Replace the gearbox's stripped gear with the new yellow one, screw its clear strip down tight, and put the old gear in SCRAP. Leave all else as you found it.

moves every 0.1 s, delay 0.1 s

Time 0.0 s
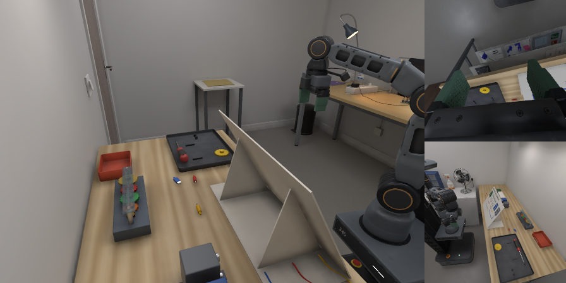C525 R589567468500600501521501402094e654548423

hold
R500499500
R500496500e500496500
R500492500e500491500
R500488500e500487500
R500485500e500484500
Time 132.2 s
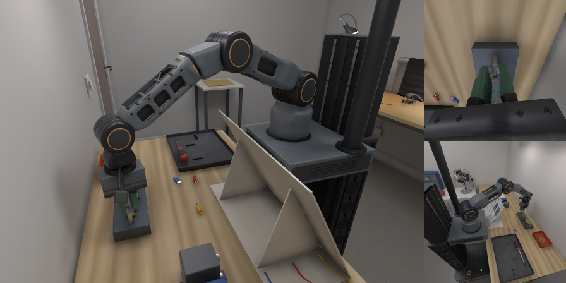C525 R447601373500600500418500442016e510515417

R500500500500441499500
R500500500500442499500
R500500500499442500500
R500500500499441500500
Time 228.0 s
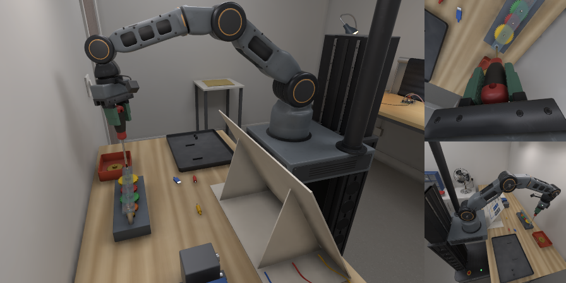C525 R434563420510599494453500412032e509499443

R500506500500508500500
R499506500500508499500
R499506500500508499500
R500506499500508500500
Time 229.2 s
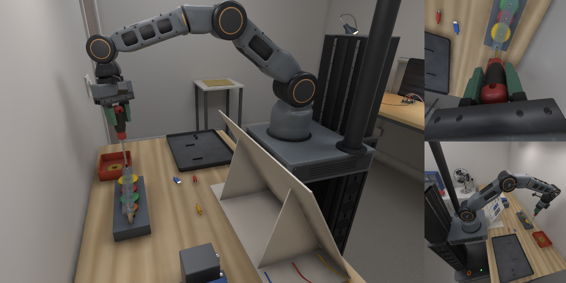C525 R433563420508599492430500428032e509498443

R500506500500509500500
R499500500500497500500
hold
hold
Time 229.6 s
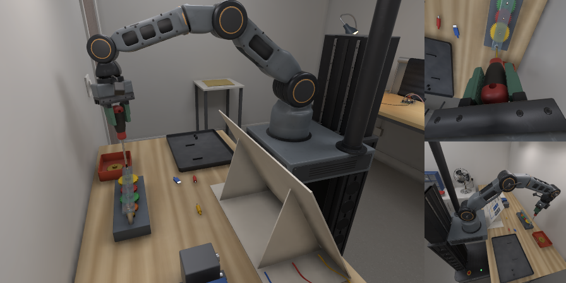C525 R433563420508599491428500430032e509498444

hold
hold
R499494500
R501488502
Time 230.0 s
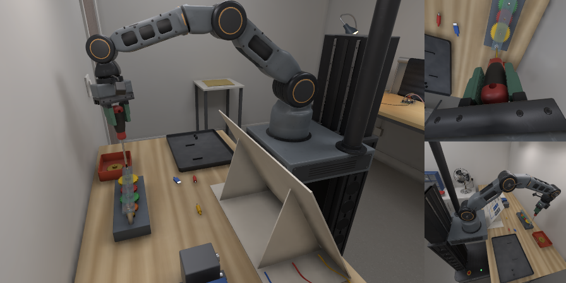C525 R433563420508599491428500430032e509498444

R506484513503502502500
R512483526507505504500
R520489541512508507500
R526496553515510509500
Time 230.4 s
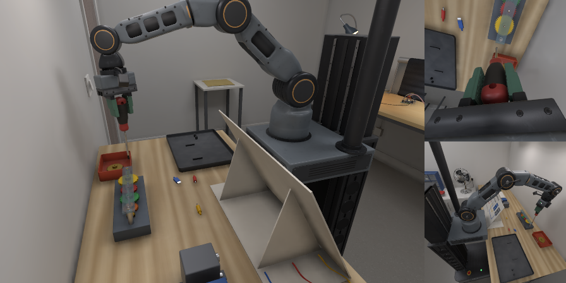C525 R437556428503600498425501434032e518489447

R528498558516511509500
R529498560517511509500
R529498560517511509500
R530499560517511510500
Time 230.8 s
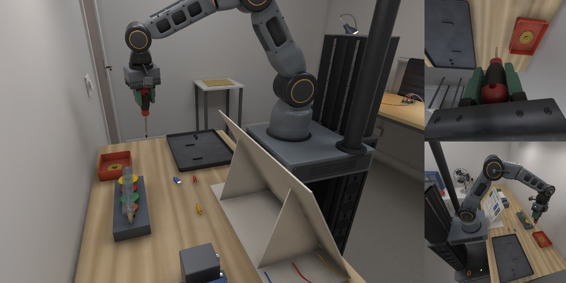C525 R447556450492598520416504446032e530480452

R529502558517511509500
R527507555516511508500
R522520546513509507500
R518532535510506506500
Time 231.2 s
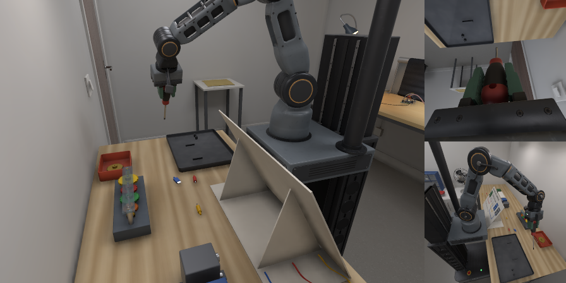C525 R460557475484588545408502462032e542474457

R511539521507504504500
R505542509
R502544503501501500500
R501543501
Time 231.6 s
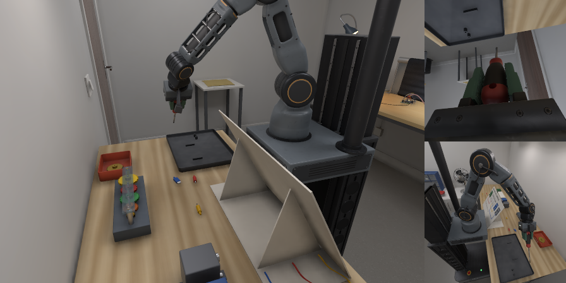C525 R465575486482582555405500468032e533478458

R500542500
R501541498498500500500
R504535489492500498500
R507528481486500496500
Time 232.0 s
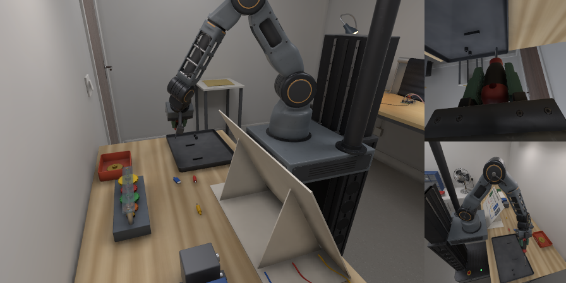C525 R465592486482582554405500469032e524483458

R508529478481500494500
R507531480479500493500
R506532483479500493500
R505531486481500494500
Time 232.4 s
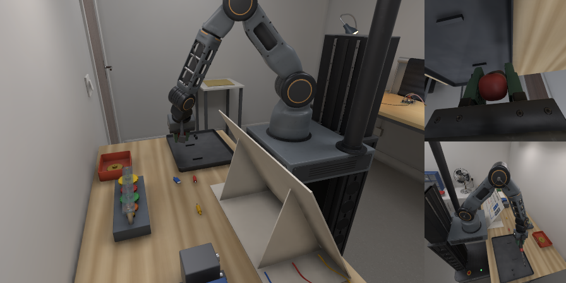C525 R468604477489593535405500469031e519487459

R504527489483500495500
R503522492485500495500
R502518495488500496500
R502516496490500497500
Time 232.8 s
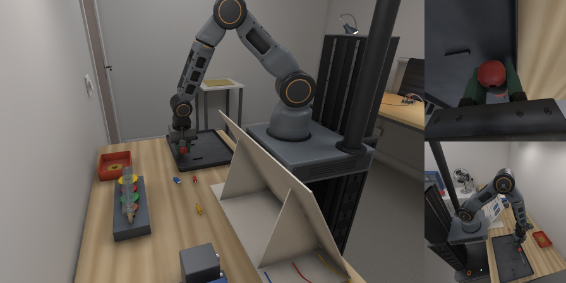C525 R470615473496599514405500469031e513492462

R502513496491500497500
R501510498492500498500
R500505499
hold
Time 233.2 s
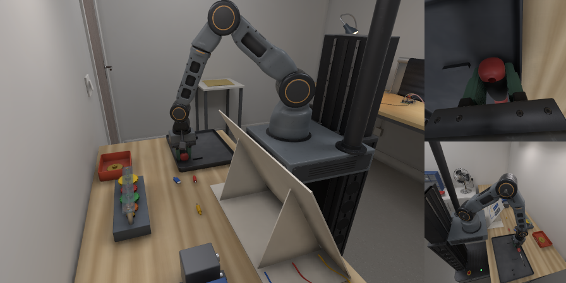C525 R470621471499600502405500469032e509496465

hold
R500500500500500500500
hold
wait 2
R500500500500500500510
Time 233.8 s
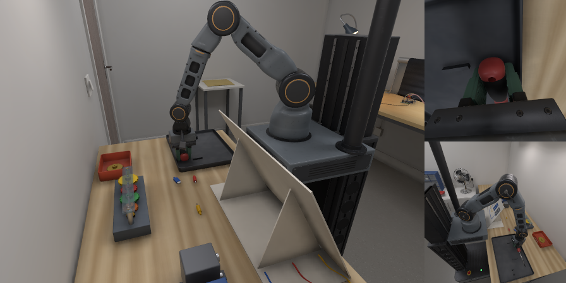C525 R470621471499600502405499469032e509496465

R500500500500500500507
hold
hold
hold
hold
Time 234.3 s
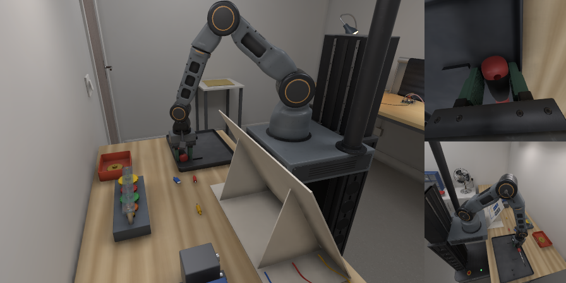C525 R470621471499600502405499469039e509496465

R500498500
R500494499499500499500
R500487499
R499475500
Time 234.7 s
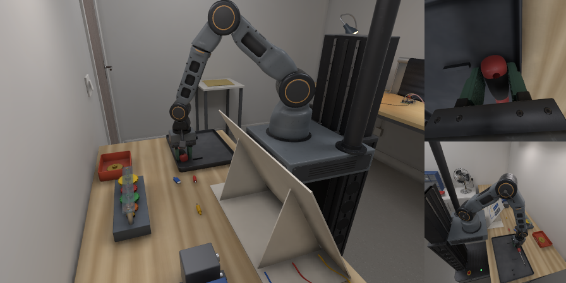C525 R470619471499600501405500469039e510496465

R498464501
R496458501
R492455501
R486454502
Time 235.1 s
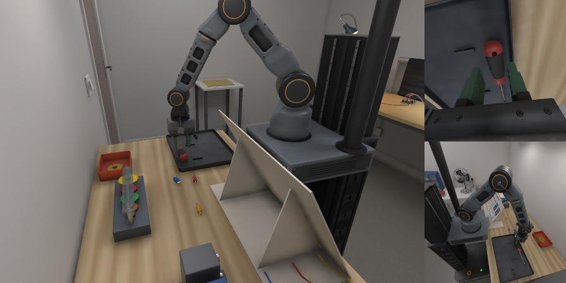C525 R469602471499600501405500469039e521485464

R484456502
R483459502
R486466502
R491478501
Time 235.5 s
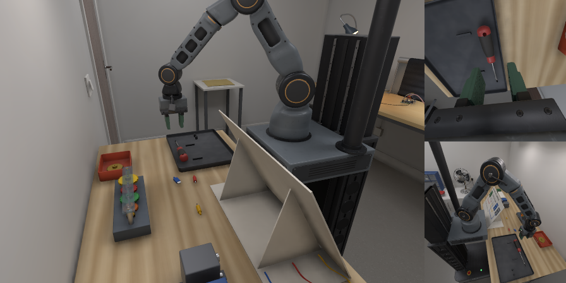C525 R462584472499600501405500469039e528481463

R494487501
hold
hold
hold
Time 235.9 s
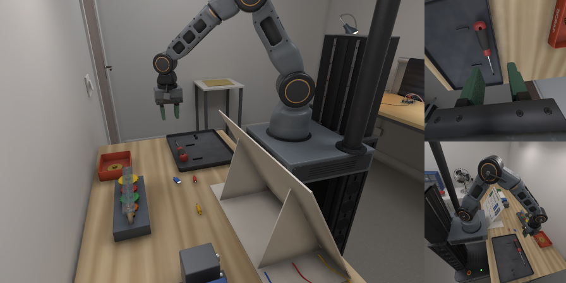C525 R460579473500600501405500469039e528480463

hold
hold
hold
hold
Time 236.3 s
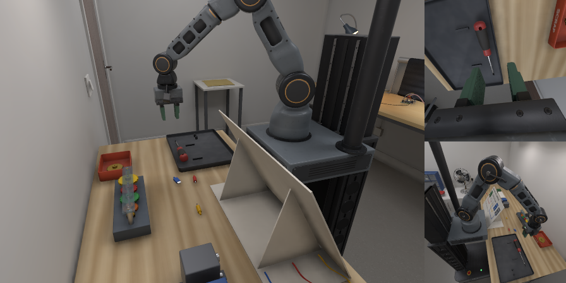C525 R460579473500600501405500469039e528480463

hold
hold
hold
hold
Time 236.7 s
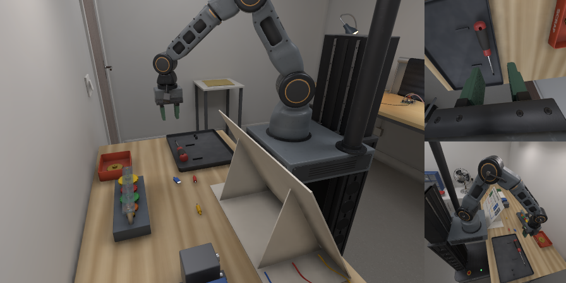C525 R460579473500600501405500469039e528480463

done
